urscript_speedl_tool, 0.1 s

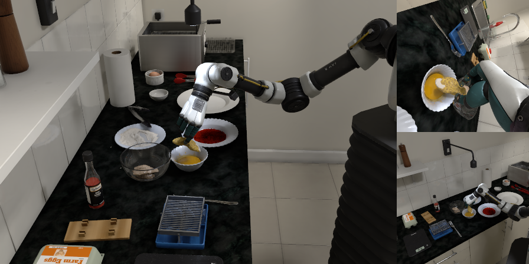R -56 706 1181, -43 90 4, -7 1 -100, 9, tips 15 28 125, 16 60 126, 6 44 68, -10 42 61, -22 41 55. Base. Camera 818, -1 50 87, 100 3 0

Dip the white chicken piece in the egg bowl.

speedl(in_tool([0.062, 0.002, -0.025, 0.01, -0.98, 0.01]), a=5)
rq_move(255)
set_thumb([0.000, 0.000, 0.000])
set_index([0.000, 0.000, 0.000])
set_middle([0.000, 0.000, 0.000])
set_ring([0.000, 0.000, 0.000])
set_little([0.000, 0.000, 0.000])
set_base([0.000, 0.000, 0.00])
